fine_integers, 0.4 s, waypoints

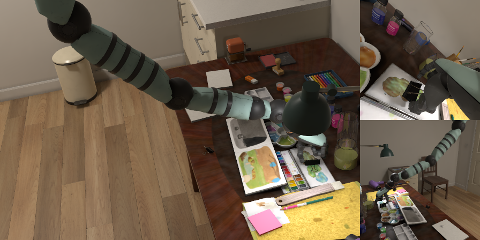R 670 -78 30, 0 -10 -99, 99 -12 1, 41, tips 15 8 124, 24 85 126, 5 43 74, -11 40 66, -27 38 59. Base. Camera 140 -1252 1130, 7 81 -58, 98 -18 -13
66971,-7772,2975,22943,20306,-1066,4087,1519,811,12448,2390,8456,12593,500,4340,7429,-1135,4043,6558,-2704,3755,5908,0,0,0

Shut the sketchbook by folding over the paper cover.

66677,-7722,4884,22935,20301,-1054,4042,1537,861,12450,2354,8475,12584,500,4349,7429,-1143,4033,6557,-2754,3736,5885,-7,54,0
